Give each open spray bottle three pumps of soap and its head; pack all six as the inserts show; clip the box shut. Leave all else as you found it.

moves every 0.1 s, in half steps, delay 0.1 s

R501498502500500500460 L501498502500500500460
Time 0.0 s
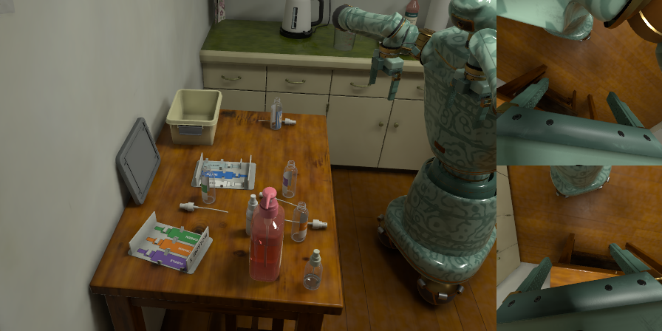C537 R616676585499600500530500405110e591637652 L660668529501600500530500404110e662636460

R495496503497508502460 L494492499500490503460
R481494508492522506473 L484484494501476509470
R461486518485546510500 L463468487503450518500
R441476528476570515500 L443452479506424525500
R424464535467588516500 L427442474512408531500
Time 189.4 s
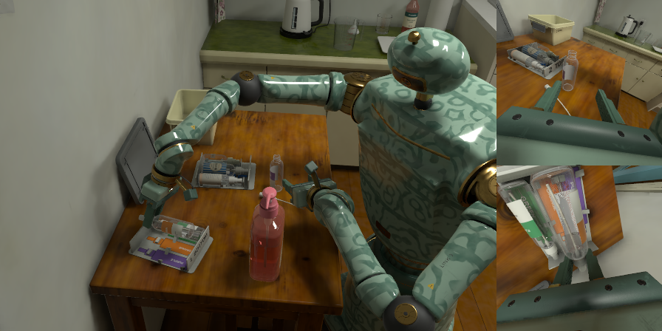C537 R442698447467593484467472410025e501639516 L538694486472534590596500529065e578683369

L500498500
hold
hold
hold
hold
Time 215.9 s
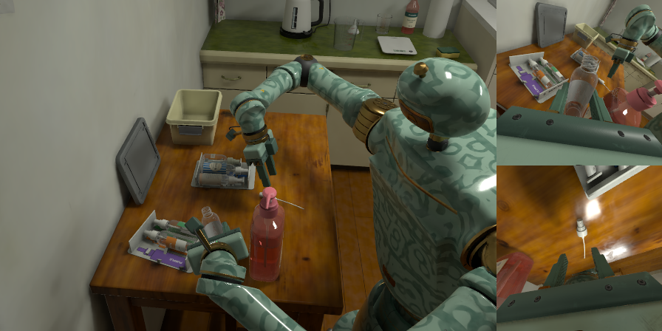C537 R519696488529595487535501593046e546644554 L485678421488538592594473523037e550673332

R501506504
hold
hold
hold
hold
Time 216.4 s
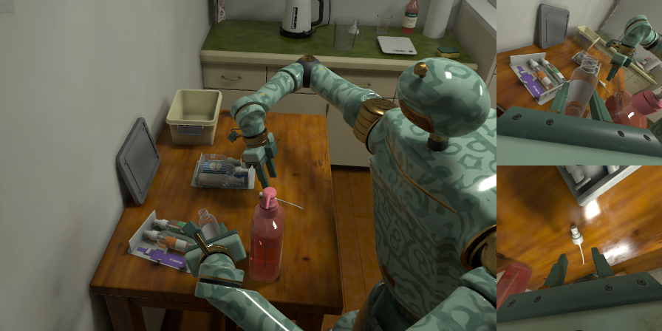C537 R519699490529595488540500592046e547645554 L484679422487536592593472524037e551674333

hold
hold
hold
hold
R502512499500498503500
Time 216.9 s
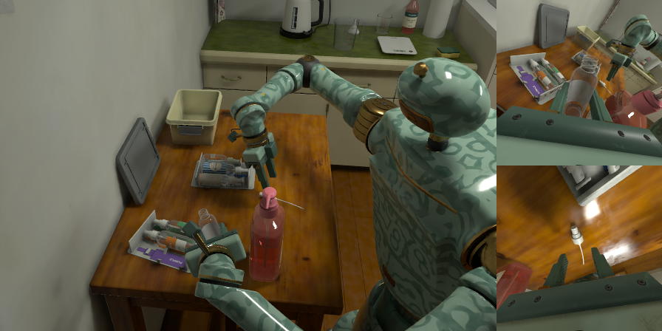C537 R519699490529595488540500592046e547645554 L484679421487536592593472524037e551674333

R503526498500496503500
R506544498500494500500
R506556498
R506556498500498500500
R504546499
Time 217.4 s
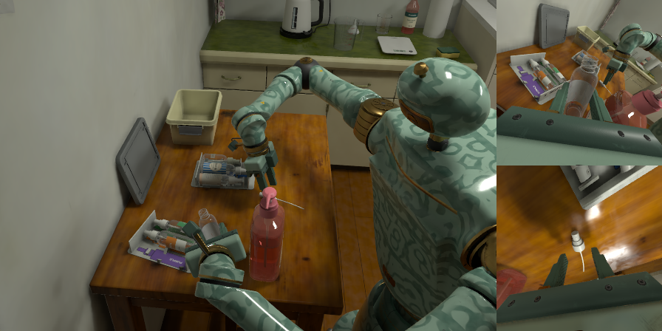C537 R520708490529595489536500593046e546646554 L484679421487536592593472524037e551674333

R502528499
R502514499
R500504500
hold
hold
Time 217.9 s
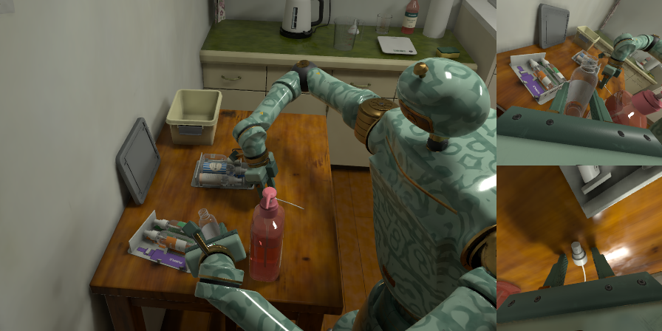C537 R520715489529595489536500593046e546648553 L484679421487536592593472524037e551674333

R503500500
R503500500500500500475
hold
hold
hold
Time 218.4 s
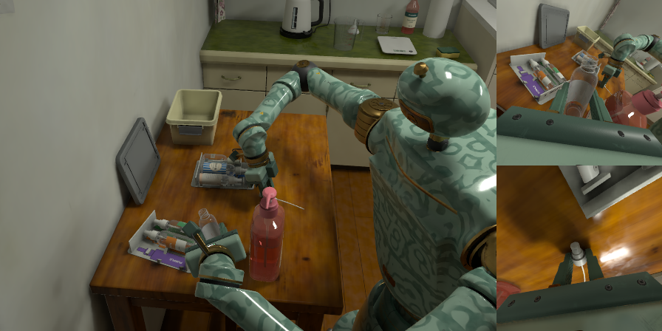C537 R520715489529595489536500593025e546648553 L484679421487536592593472524037e551674333

hold
hold
R500496500
R500488500
R500474497498498501500
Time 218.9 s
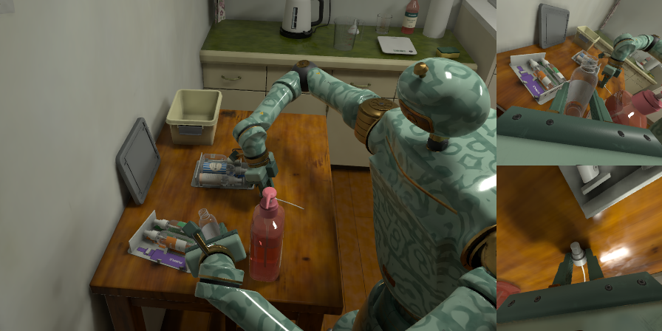C537 R520715489529595489536500593025e546648553 L484679421487536592593472524037e551674333

R495450489490490500500
R485428476478478501500
R470412455455456503500
R461402435436438507500
R451394425422430514500e470480482
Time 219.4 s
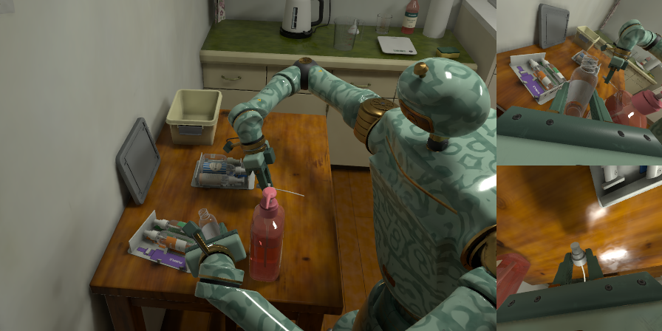C537 R517701484531593478520516597025e545646553 L484679421487536592593472524037e551674333

R447390420415430522500
R446388421412434531500
R444386422410440540500
R444384425409448545500
R443384428410454550500
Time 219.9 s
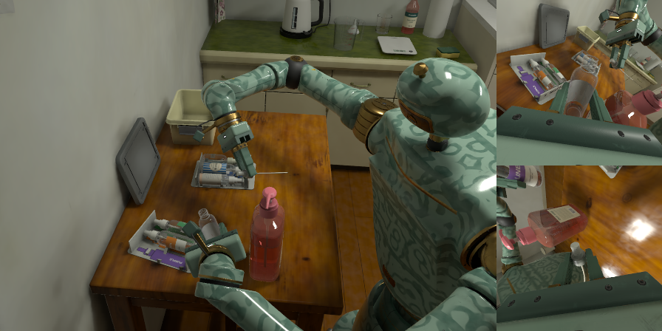C537 R502670463540565436452575546025e533642545 L484679421487536592593472524037e550674333

R443384430410464557500
R439382433411472561500e460504462
R442388436417480562500
R446400438426488558500
R458430449446494541500
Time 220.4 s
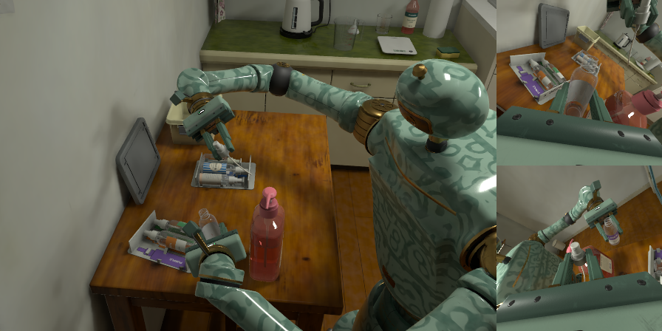C537 R489643447540529413417551479025e525643536 L484679422487536592593472524037e550675333

R474460464467498523500
R488484479485500510500
hold
R502498499498502501500
hold
